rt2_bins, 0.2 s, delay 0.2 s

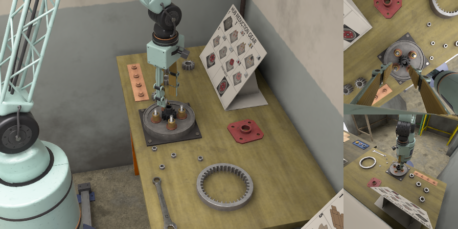R 226 -524 927, 0 0 -100, -71 70 0, 65. Camera -1043 -289 1938, 74 -15 -65, -21 -98 -1

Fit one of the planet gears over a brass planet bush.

0 156 130 129 128 128 101 160
